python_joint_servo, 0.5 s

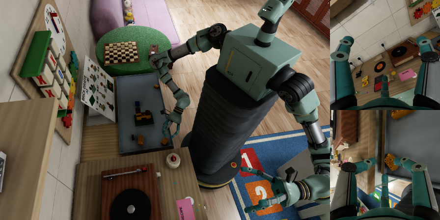R joints 52 39 -123 114 -8 -75 -52, 414 -133 71, 72 32 -62, -56 -25 -79, 47, tips 0 -32 147, 27 16 147, -27 16 147. L joints -17 44 38 122 -91 55 -142, 449 379 449, 84 -53 -7, -53 -85 3, 142, tips 0 82 147, 71 -41 147, -71 -41 147. Torso joints 473. Base. Camera 802 335 1138, -36 -47 -80, -82 57 3
right.servo_j([0.904, 0.688, -2.146, 1.990, -0.145, -1.301, -0.900])
right.gripper.move(0.047)
right.move_thumb(0.000, -0.032, 0.147)
right.move_index(0.027, 0.016, 0.147)
right.move_middle(-0.027, 0.016, 0.147)
left.servo_j([-0.292, 0.774, 0.671, 2.125, -1.587, 0.954, -2.482])
left.gripper.move(0.142)
left.move_thumb(0.000, 0.082, 0.147)
left.move_index(0.071, -0.041, 0.147)
left.move_middle(-0.071, -0.041, 0.147)
torso.move(0.473)
base.move(0.000, 0.000, 0.000)

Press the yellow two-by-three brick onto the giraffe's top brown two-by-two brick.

right.servo_j([0.891, 0.657, -2.143, 1.917, -0.167, -1.260, -0.883])
right.move_thumb(0.000, -0.032, 0.146)
